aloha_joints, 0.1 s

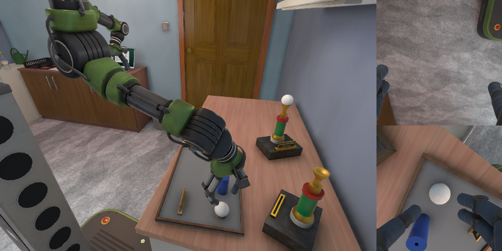R joints 90 -13 87 39 -52 112, 134 -533 103, 0 0 -100, -75 66 0, 47, tips 0 -33 146, 12 32 146, -12 32 147. L joints 7 51 19 -4 -110 -7, 632 292 251, 0 0 -100, -100 0 0, 126, tips 0 75 145, 12 -74 147, -12 -74 147. Torso joints 832. Base. Camera -232 -612 535, 77 39 -50, 44 -90 -2
[0.114, 0.888, 0.338, -0.078, -1.921, -0.114, 1.00, 0.000, 0.075, 0.145, 0.012, -0.074, 0.147, -0.012, -0.074, 0.147, 1.579, -0.232, 1.511, 0.675, -0.904, 1.955, 0.38, 0.000, -0.033, 0.146, 0.012, 0.032, 0.146, -0.012, 0.032, 0.147, 0.832, 0.000, 0.000, 0.000]

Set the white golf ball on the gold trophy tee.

[0.114, 0.888, 0.339, -0.077, -1.921, -0.114, 1.00, 0.000, 0.075, 0.145, 0.012, -0.074, 0.147, -0.012, -0.074, 0.147, 1.566, -0.239, 1.489, 0.669, -0.842, 1.993, 0.38, 0.000, -0.033, 0.146, 0.012, 0.032, 0.146, -0.012, 0.032, 0.147, 0.832, 0.000, 0.000, 0.000]
